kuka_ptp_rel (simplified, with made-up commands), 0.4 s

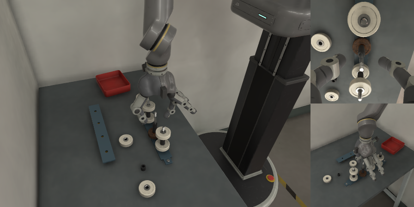R joints 15 58 31 115 -76 32 -120, 505 100 96, 0 0 -100, -100 0 0, 58, tips 0 -42 176, 30 125 156, 0 40 178, -30 124 157. Torso joints 950. Base. Camera 725 641 629, -29 -72 -63, -94 35 2

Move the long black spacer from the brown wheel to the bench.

PTP_REL {A1 -2.48, A2 3.89, A3 -3.19, A4 -2.33, A5 -2.88, A6 -2.79, A7 3.89}
GRIP(58.4)
